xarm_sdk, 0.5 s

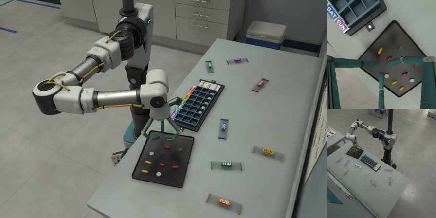R 291 -431 886, 0 0 -100, 30 -96 0, 27, tips 0 -20 167, 17 10 167, -18 10 168. Base. Camera 588 -1121 1744, -28 68 -68, 95 32 -7
arm.set_servo_cartesian([291.5, -430.6, 886.2, 179.9, 0.0, 17.2])
arm.set_gripper_position(133)
arm.move_thumb(0.0, -19.7, 167.4)
arm.move_index(17.2, 9.9, 167.3)
arm.move_middle(-17.9, 10.3, 167.8)
base.move(0.0, 0.0, 0.0)

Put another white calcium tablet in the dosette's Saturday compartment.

arm.set_servo_cartesian([261.7, -493.6, 862.0, 179.5, 0.1, 26.1])
arm.set_gripper_position(131)
arm.move_thumb(0.0, -19.5, 167.3)
arm.move_index(17.4, 10.2, 167.4)
arm.move_middle(-18.2, 10.7, 168.0)
base.move(0.0, -0.2, 0.0)
